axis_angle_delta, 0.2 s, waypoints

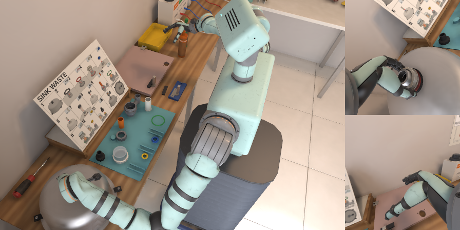R 421 -403 1058, 52 63 -58, 77 -64 0, 81, tips 13 -10 103, 18 89 104, 3 90 105. L 465 423 903, -1 0 -100, -96 29 1, 61, tips 13 -3 104, 20 -76 106, 5 -76 105. Base. Camera 30 681 1839, 19 -61 -77, -93 -37 6

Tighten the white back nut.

right position: 0.0 0.0 -0.1; thumb: 0.0 0.0 0.0; index: 0.0 0.0 0.0
left position: 0.0 -0.1 -0.1; rotation: 0.01 -0.01 1.00 25.0; gripper: 6.2; thumb: 0.0 0.1 0.0; index: 0.0 0.0 0.0; middle: 0.0 0.0 0.0
base: 0.0 0.0 0.0
